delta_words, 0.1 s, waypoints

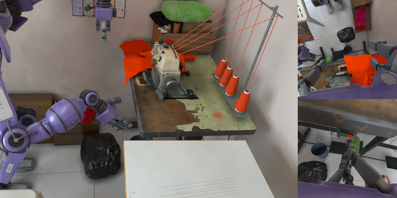R -13 962 990, 68 73 8, 12 0 -99, 0. L -164 657 1328, 0 100 0, -16 0 99, 128. Camera 1640, 7 62 79, 99 -11 0

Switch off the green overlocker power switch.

R right 20 down 5 away 4 tipaway 0 open 1 L right 0
